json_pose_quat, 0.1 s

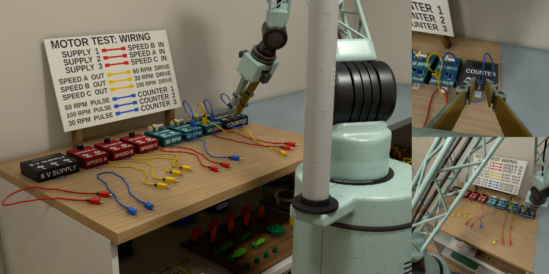R 731 -387 73, 53 -1 -85, 0 -100 1, 30. Camera -522 988 489, 69 -67 -27, -70 -71 -2
{"arm": {"position": [0.731, -0.387, 0.073], "rotation": [0.004, 0.962, 0.000, 0.275], "gripper": 0.030}}

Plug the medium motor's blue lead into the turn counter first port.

{"arm": {"position": [0.719, -0.385, 0.100], "rotation": [0.038, 0.964, 0.005, 0.264]}}
